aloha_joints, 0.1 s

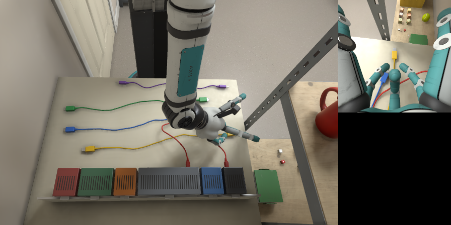R joints 9 66 99 -111 -47 165, 546 98 69, 3 69 -72, 56 -61 -56, 95, tips 0 -125 123, 111 -36 129, 12 16 147, 13 -17 93, -19 -7 147. Torso joints 897. Base. Camera 768 -174 756, -41 13 -90, 19 98 6
[0.158, 1.154, 1.722, -1.937, -0.827, 2.877, 0.60, 0.000, -0.125, 0.123, 0.111, -0.036, 0.129, 0.012, 0.016, 0.147, 0.013, -0.017, 0.093, -0.019, -0.007, 0.147, 0.897, 0.000, 0.000, 0.000]

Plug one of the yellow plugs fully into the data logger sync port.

[0.144, 1.173, 1.711, -1.917, -0.821, 2.869, 0.60, 0.000, -0.124, 0.122, 0.111, -0.036, 0.130, 0.012, 0.016, 0.147, 0.013, -0.017, 0.093, -0.019, -0.007, 0.147, 0.897, 0.000, 0.000, 0.000]
